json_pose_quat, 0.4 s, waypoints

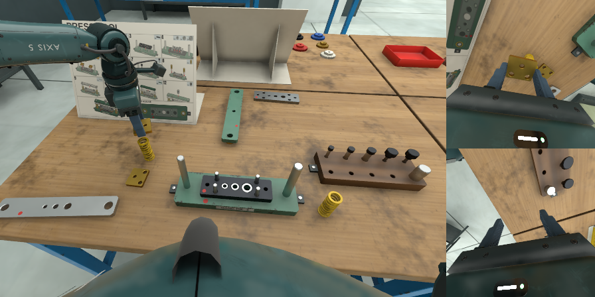R 270 -500 1042, 0 -1 -100, 95 -32 0, 76. L 547 178 956, 0 0 -100, -97 -22 0, 54. Base. Head -5 48. Camera 108 -7 1326, 67 -6 -74, -9 -100 0
{"right": {"position": [0.270, -0.500, 1.042], "rotation": [0.002, 0.813, 0.582, -0.004], "gripper": 0.076}, "left": {"position": [0.547, 0.178, 0.956], "rotation": [0.001, -0.782, 0.623, -0.002], "gripper": 0.054}, "base": [0.000, 0.000, 0.000], "head": [-0.087, 0.837]}

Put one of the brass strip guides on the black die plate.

{"left": {"position": [0.485, 0.042, 0.963], "rotation": [0.001, -0.725, 0.689, -0.003], "gripper": 0.044}}
